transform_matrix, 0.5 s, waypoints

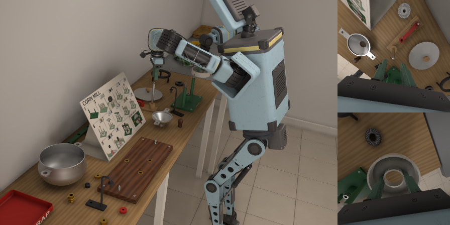R 415 -305 128, 0 0 -100, -18 -98 0, 52. L 502 157 211, 0 0 -100, 67 -74 0, 36. Base. Camera -421 1863 1020, 38 -80 -47, -87 -48 10
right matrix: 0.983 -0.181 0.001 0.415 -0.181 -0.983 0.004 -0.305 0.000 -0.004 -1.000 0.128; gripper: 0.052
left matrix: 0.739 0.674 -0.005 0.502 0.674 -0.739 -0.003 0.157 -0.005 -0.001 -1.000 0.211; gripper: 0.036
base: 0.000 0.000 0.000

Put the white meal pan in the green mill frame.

right matrix: 0.992 0.128 -0.006 0.401 0.128 -0.992 -0.003 -0.200 -0.007 0.002 -1.000 0.254; gripper: 0.042
left matrix: 0.740 0.672 -0.003 0.502 0.672 -0.740 -0.003 0.157 -0.004 0.000 -1.000 0.212
